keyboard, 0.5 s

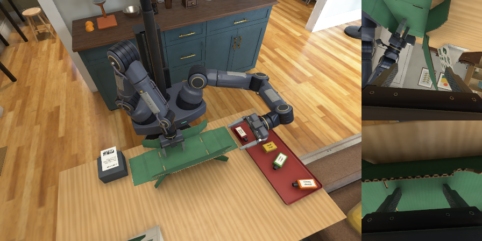R -90 883 492, 7 98 -20, 94 1 35, 90. L 199 720 465, -91 29 -28, 34 19 -92, 102. Base. Camera 901, -5 78 62, 100 6 0

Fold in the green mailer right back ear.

R> d2 f9 s6 i19 j7 L> a42 f24 w49 i5 e4 l39 z6
